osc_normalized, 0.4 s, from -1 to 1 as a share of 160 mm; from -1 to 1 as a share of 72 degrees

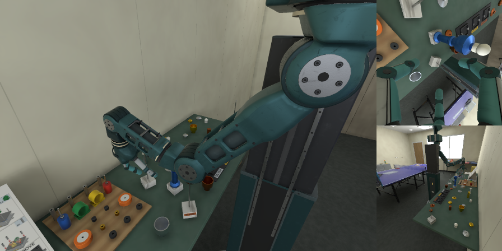R 74 -429 230, -45 36 -82, -40 74 54, 92, tips 0 -55 153, 47 27 153, -47 27 153. Base. Camera 454 -22 697, -75 -46 -47, -52 85 1

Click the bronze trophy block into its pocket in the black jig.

[0.091, 0.253, -0.487, 0.081, -0.034, 0.034, -0.25, 0.000, 0.000, 0.000, 0.000, 0.000, 0.000, 0.000, 0.000, 0.000, 0.000, 0.000, 0.000]
